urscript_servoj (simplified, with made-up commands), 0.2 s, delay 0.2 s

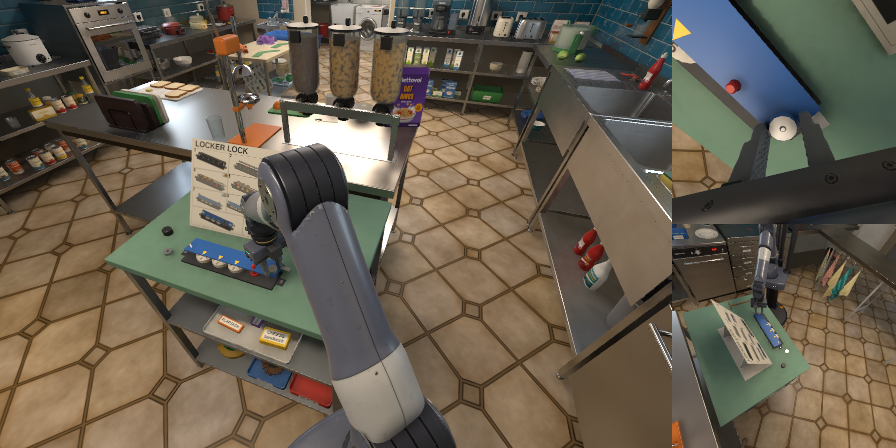R joints -6 48 75 0 57 166, 573 59 49, 0 0 -100, 35 -94 0, 33. Torso joints 521. Base. Camera 17 118 693, 67 -31 -67, -42 -91 0
servoj([-0.1125, 0.8357, 1.3136, 0.0026, 0.9899, 2.8970])
rq_move(178)
set_torso([0.521])
set_base([0.000, 0.000, 0.0000])

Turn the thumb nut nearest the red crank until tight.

servoj([-0.1129, 0.8375, 1.3120, 0.0013, 0.9926, 2.0931])
set_base([0.000, 0.000, 0.0004])
